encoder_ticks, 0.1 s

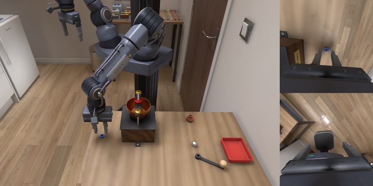R joints -4 17 33 106 -26 73 47, 367 -87 1129, 0 0 -100, 0 -100 0, 110. L joints 21 58 16 72 -42 55 -128, 576 297 864, 0 0 -100, 62 -78 0, 32. Torso joints 584. Base. Camera 924 778 1500, -63 -49 -61, -61 79 0
2007,2244,2418,3256,1748,2884,2581,110,2282,2707,2231,2870,1570,2669,596,32,584,0,0,2048

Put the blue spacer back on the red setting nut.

2007,2244,2418,3256,1747,2884,2581,110,2285,2728,2224,2864,1563,2651,598,32,584,0,0,2048
